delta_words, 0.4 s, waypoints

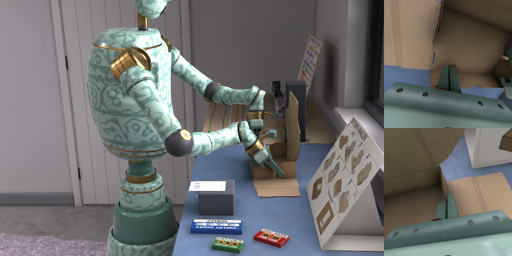R 291 671 1692, 67 74 -3, -4 0 -100, 2. L 233 647 1891, 0 97 -23, -5 -23 -97, 2. Base. Camera 702, -1 28 96, 100 4 0

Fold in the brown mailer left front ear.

R down 2 tipaway 0 close 2 L left 14 down 2 near 8 tipaway 0 open 4 B500500500
